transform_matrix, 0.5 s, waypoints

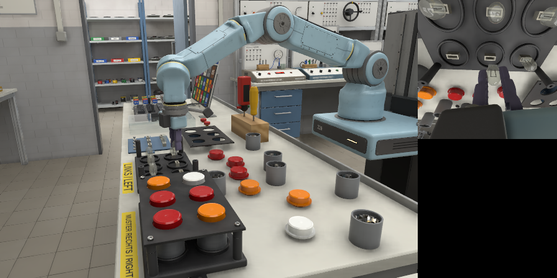R 734 124 78, 0 -2 -100, 29 -96 2, 18. Base. Camera 831 952 335, -21 -94 -28, -97 23 -3
matrix: 0.956 0.294 -0.004 0.734 0.294 -0.956 -0.019 0.124 -0.010 0.017 -1.000 0.078; gripper: 0.018
base: 0.000 0.000 0.000

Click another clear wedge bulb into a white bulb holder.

matrix: 0.956 0.294 -0.002 0.735 0.293 -0.956 -0.015 0.127 -0.007 0.014 -1.000 0.067; gripper: 0.010
